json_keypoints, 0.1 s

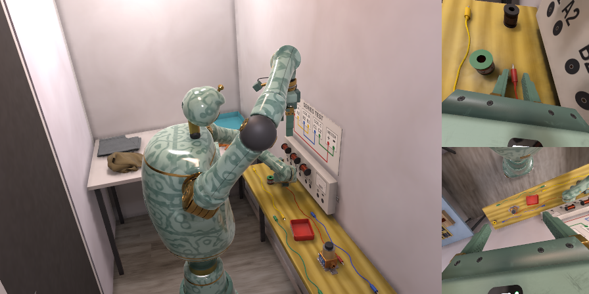R 333 -101 587, 0 0 -100, 0 100 0, 110. L 451 414 21, 9 72 -69, 99 -13 -1, 29. Base. Camera 80 -1139 1072, 3 89 -46, 99 -8 -8
{"right": {"points": [333.5, -100.9, 707.1, 333.1, -165.9, 587.1, 333.0, -35.9, 587.0]}, "left": {"points": [440.6, 327.8, 102.8, 475.5, 411.4, 20.4, 426.9, 417.5, 20.7]}, "base": [0.0, 0.0, 0.000]}

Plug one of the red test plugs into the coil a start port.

{"right": {"points": [333.3, -100.9, 707.1, 332.9, -166.0, 587.1, 332.8, -36.0, 587.1]}, "left": {"points": [440.6, 328.0, 99.1, 475.8, 411.5, 16.7, 427.3, 417.8, 16.8]}, "base": [0.1, -0.1, 0.000]}
